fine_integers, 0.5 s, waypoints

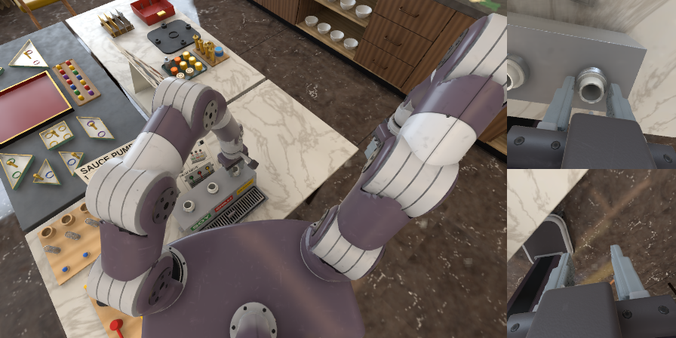R 331 -457 1069, -1 0 -100, 1 -100 0, 48. L 413 -2 933, 0 1 -100, 53 -85 -1, 43. Base. Camera 6 -12 1695, 46 -7 -89, -15 -99 0
33102,-45718,106914,-31381,-151,100,4848,41265,-225,93268,-30121,-8654,16,4316,0,0,0

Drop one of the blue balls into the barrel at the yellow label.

33095,-45706,106931,-31387,-151,93,4848,40912,970,95272,-30125,-8662,2,4316,-1,2,0
